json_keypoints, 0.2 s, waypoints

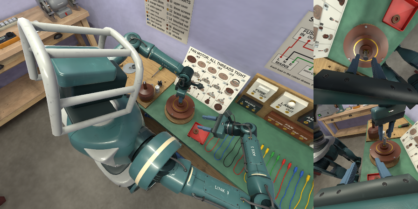R 374 -230 212, -17 85 -50, 98 20 0, 55. L 451 -42 166, 0 0 -100, -95 -31 0, 35. Base. Camera -10 -288 928, 36 37 -85, 67 -74 -3
{"right": {"points": [394.9, -332.3, 271.2, 337.3, -237.7, 211.7, 410.6, -222.8, 211.4]}, "left": {"points": [450.7, -41.7, 286.3, 425.1, -50.2, 166.3, 477.2, -33.2, 166.4]}, "base": [0.0, 0.0, 0.000]}

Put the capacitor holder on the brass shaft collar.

{"right": {"points": [394.8, -332.2, 271.2, 337.2, -237.6, 211.7, 410.5, -222.8, 211.3]}, "left": {"points": [459.1, 11.9, 298.5, 422.9, 0.4, 178.4, 495.3, 24.1, 178.5]}, "base": [-0.6, -0.3, 0.000]}
